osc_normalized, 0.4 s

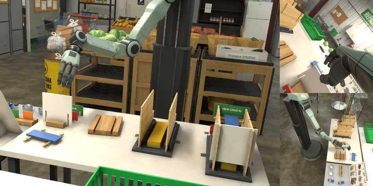R 783 -161 213, 34 -7 -94, 78 58 24, 41, tips 20 26 149, 27 86 150, 5 86 150, -16 87 146. Base. Camera 1909 780 624, -86 -42 -29, -46 88 7

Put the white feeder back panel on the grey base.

[0.083, -0.170, -0.096, 0.054, 0.113, -0.181, 0.29, 0.000, 0.000, 0.000, 0.000, 0.000, 0.000, 0.000, 0.000, 0.000, 0.000, 0.000, 0.000, 0.000, 0.000, 0.000]
